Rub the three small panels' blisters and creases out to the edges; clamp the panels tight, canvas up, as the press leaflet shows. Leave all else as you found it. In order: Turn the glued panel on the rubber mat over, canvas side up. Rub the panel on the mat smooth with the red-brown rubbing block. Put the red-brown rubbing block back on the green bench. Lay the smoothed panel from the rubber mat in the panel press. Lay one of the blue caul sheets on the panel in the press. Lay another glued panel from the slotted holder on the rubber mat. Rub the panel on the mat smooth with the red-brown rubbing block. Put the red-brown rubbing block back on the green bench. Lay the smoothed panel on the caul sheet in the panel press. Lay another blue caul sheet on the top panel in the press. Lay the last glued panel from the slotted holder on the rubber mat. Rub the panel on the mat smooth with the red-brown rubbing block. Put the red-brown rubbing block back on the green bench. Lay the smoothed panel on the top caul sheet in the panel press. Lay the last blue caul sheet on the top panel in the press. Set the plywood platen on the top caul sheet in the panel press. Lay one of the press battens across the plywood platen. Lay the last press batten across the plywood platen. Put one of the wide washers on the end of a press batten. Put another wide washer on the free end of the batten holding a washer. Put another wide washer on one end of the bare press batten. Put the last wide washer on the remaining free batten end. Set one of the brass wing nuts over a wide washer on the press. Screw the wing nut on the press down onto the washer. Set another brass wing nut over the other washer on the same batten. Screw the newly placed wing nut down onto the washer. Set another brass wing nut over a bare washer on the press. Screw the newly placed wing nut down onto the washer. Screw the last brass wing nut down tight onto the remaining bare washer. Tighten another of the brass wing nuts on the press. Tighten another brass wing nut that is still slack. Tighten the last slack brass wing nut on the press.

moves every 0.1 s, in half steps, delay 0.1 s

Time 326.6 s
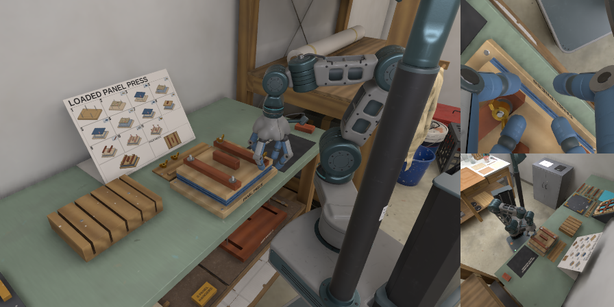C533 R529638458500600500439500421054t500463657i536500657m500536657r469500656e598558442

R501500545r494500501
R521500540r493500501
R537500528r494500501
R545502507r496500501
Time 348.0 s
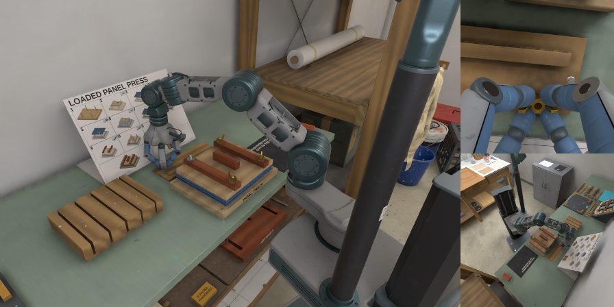C533 R442660483500600500402500480015t500484657i518500657m500517657r484500657e509581458

hold
hold
R500498500
R500488500
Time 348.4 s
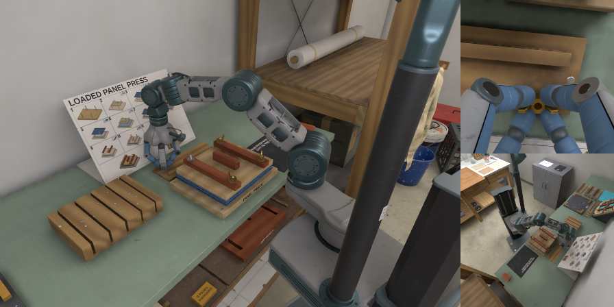C533 R442660483500600500402500480015t500484657i517500657m500517657r484500657e509581458

R501464499500498500500
R503442497501492501500
R512442492500470500500
R522454485500448500500
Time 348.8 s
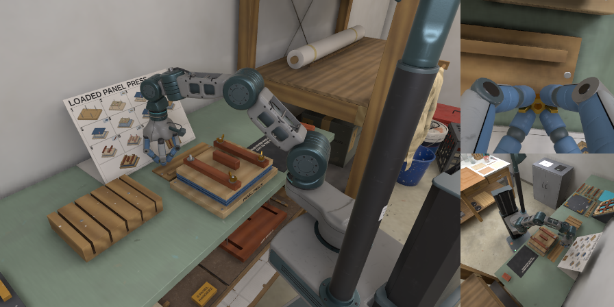C533 R443652482499600500403499475015t500484657i518500658m500517657r484500657e511578457

R527464482500432500500e535482497
R532468481501426499500
R533470480501424499500
R530470477499422499500
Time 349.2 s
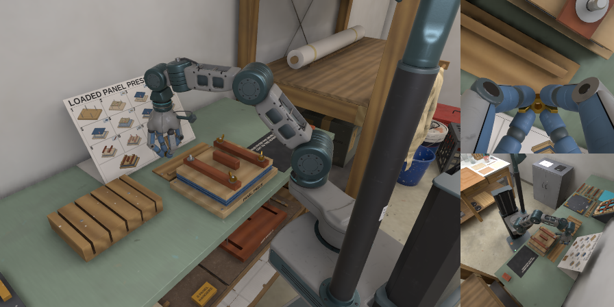C533 R449644478499600501427500432015t500484657i518500658m500517657r484500657e518574455

R532468478499422499500
R532470481499422499500
R532470478500422500500
R532470478500422500500
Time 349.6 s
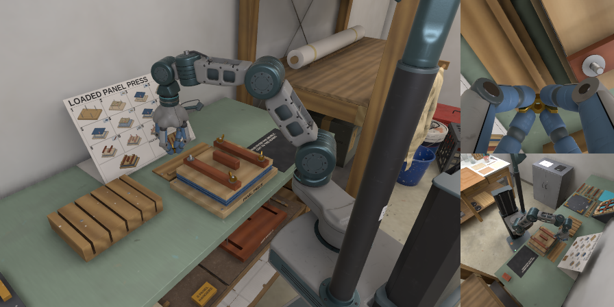C533 R455638474500600500475500403015t500484657i518500658m500517657r484500657e526569454

R532470478500422500500
R530472480500422497500
R530478480500422497500
R530486480500422500500
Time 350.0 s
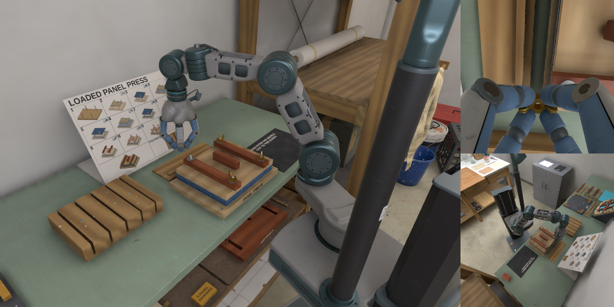C533 R462632470500600501532501405015t500484657i518500658m500517657r484500657e533566452

R533492480500422500500
R530494480500428500500
R517496486499454499500
hold
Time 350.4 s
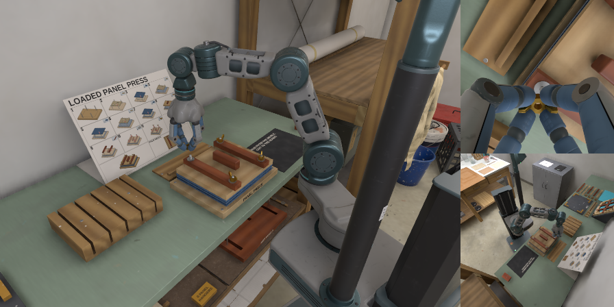C533 R468630465499600501575501434015t500484657i518500658m500517657r484500657e539563450

hold
hold
hold
R501522499500498500500
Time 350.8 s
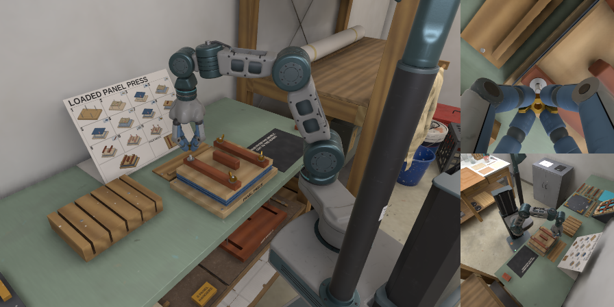C533 R468630465500600500577500437015t500484657i518500658m500517657r484500657e539563451

R501538499500496500500
R501530499
hold
hold
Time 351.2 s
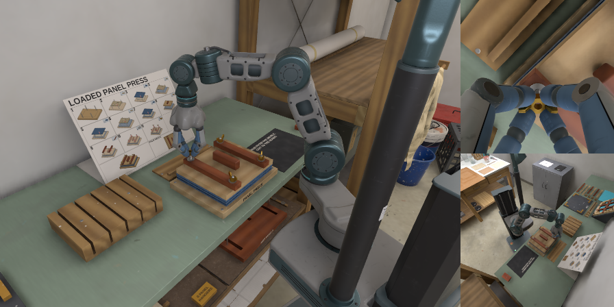C533 R469635465500600500579500438015t500484657i518500658m500517657r484500657e539564451

hold
R500502500
R500508500
R500512500
R500512500
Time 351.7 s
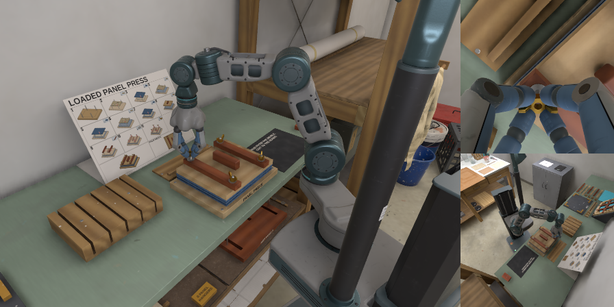C533 R469636465500600500578500438015t500484657i518500658m500517657r484500657e539564451

R500512500
R500512500
R500510500i491500496m501493497r506500497
hold
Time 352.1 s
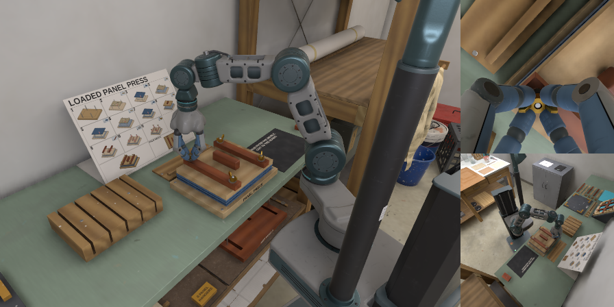C533 R468639465500600500578500438014t500484657i518500658m500517657r484500657e539564451

hold
R499504496t500503499i494500497m501495498r504500498
R497500491t500501499i498500499m500499499r501500499
R496500490t500499500i501500500m500501500r499500500
R492500488t500497500i503500500m500504500r496500500
